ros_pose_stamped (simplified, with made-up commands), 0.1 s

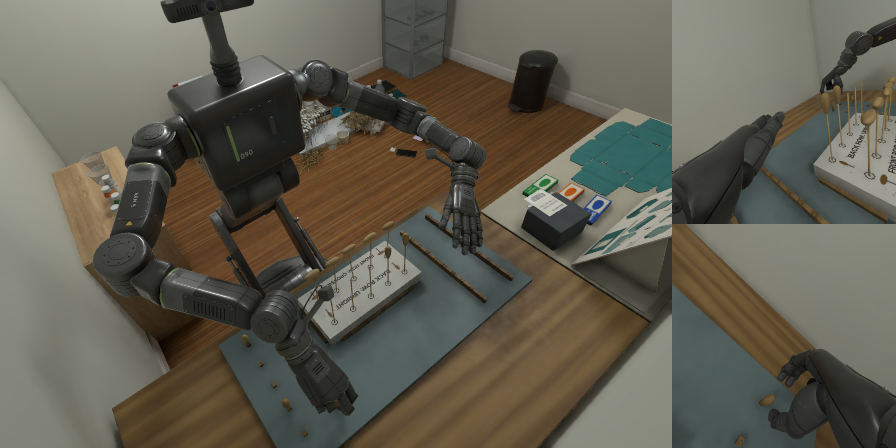R 649 -199 89, 0 0 -100, 99 14 0, 40, tips 15 19 124, 24 75 125, 6 74 126, -10 40 66, -22 40 59. L 520 240 116, 3 -55 -84, -81 47 -34, 29, tips 56 -104 74, 27 -143 97, 4 -153 102, -18 -145 97, -40 -123 85. Base. Camera 929 -308 878, -59 35 -72, 60 80 -10
right_pose: {position: {x: 0.6490, y: -0.1994, z: 0.0887}, orientation: {x: -0.657, y: -0.754, z: 0.001, w: 0.001}}
right_gripper: {position: 0.0401}
right_thumb: {thumb_x: 0.0146, thumb_y: 0.0192, thumb_z: 0.1242}
right_index: {index_x: 0.0239, index_y: 0.0745, index_z: 0.1251}
right_middle: {middle_x: 0.0059, middle_y: 0.0741, middle_z: 0.1255}
right_ring: {ring_x: -0.0097, ring_y: 0.0400, ring_z: 0.0659}
right_little: {little_x: -0.0217, little_y: 0.0395, little_z: 0.0593}
left_pose: {position: {x: 0.5195, y: 0.2404, z: 0.1155}, orientation: {x: 0.442, y: -0.850, z: 0.261, w: 0.117}}
left_gripper: {position: 0.0294}
left_thumb: {thumb_x: 0.0560, thumb_y: -0.1041, thumb_z: 0.0740}
left_index: {index_x: 0.0269, index_y: -0.1435, index_z: 0.0965}
left_middle: {middle_x: 0.0040, middle_y: -0.1535, middle_z: 0.1021}
left_ring: {ring_x: -0.0181, ring_y: -0.1451, ring_z: 0.0971}
left_little: {little_x: -0.0396, little_y: -0.1231, little_z: 0.0852}
base: {forward: 0.0000, left: 0.0000, turn_left: 0.000}

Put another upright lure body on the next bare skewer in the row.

right_pose: {position: {x: 0.6488, y: -0.1994, z: 0.0865}, orientation: {x: -0.657, y: -0.754, z: 0.001, w: 0.000}}
right_thumb: {thumb_x: 0.0148, thumb_y: 0.0198, thumb_z: 0.1241}
right_index: {index_x: 0.0238, index_y: 0.0738, index_z: 0.1250}
right_middle: {middle_x: 0.0058, middle_y: 0.0742, middle_z: 0.1255}
right_little: {little_x: -0.0216, little_y: 0.0395, little_z: 0.0594}
left_pose: {position: {x: 0.5194, y: 0.2406, z: 0.1155}, orientation: {x: 0.442, y: -0.850, z: 0.261, w: 0.117}}
left_gripper: {position: 0.0292}
left_thumb: {thumb_x: 0.0559, thumb_y: -0.1036, thumb_z: 0.0746}
left_index: {index_x: 0.0272, index_y: -0.1430, index_z: 0.0966}
left_middle: {middle_x: 0.0043, middle_y: -0.1529, middle_z: 0.1024}
left_ring: {ring_x: -0.0180, ring_y: -0.1449, ring_z: 0.0975}
left_little: {little_x: -0.0395, little_y: -0.1225, little_z: 0.0856}
